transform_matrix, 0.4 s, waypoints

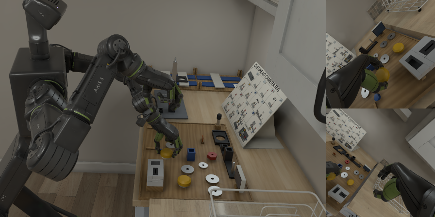R 367 -382 1252, 18 -2 -98, 98 -10 18, 40, tips 15 19 124, 24 74 125, 6 74 125, -10 40 66, -22 39 60. L 453 -191 949, 0 0 -100, -90 45 0, 42, tips 15 -18 124, 24 -75 126, 6 -76 125, -10 -40 59, -21 -40 54. Base. Camera 126 -1154 1667, 27 85 -46, 96 -27 5
right matrix: 0.098 0.979 0.178 0.367 0.995 -0.096 -0.016 -0.382 0.001 0.179 -0.984 1.252; gripper: 0.040; thumb: 0.015 0.019 0.124; index: 0.024 0.074 0.125; middle: 0.006 0.074 0.125; ring: -0.010 0.040 0.066; little: -0.022 0.039 0.060
left matrix: -0.446 -0.895 0.002 0.453 -0.895 0.446 0.000 -0.191 -0.001 -0.002 -1.000 0.949; gripper: 0.042; thumb: 0.015 -0.018 0.124; index: 0.024 -0.075 0.126; middle: 0.006 -0.076 0.125; ring: -0.010 -0.040 0.059; little: -0.021 -0.040 0.054
base: 0.000 0.000 0.000

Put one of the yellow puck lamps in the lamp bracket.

right matrix: 0.098 0.979 0.178 0.367 0.995 -0.096 -0.017 -0.382 0.001 0.179 -0.984 1.252; index: 0.024 0.075 0.125; middle: 0.006 0.075 0.125; little: -0.021 0.039 0.059
left matrix: -0.445 -0.896 0.004 0.453 -0.896 0.445 0.001 -0.190 -0.003 -0.004 -1.000 0.957; gripper: 0.027; thumb: 0.017 -0.046 0.117; index: 0.022 -0.059 0.122; middle: 0.006 -0.061 0.121; ring: -0.011 -0.042 0.057; little: -0.021 -0.042 0.051
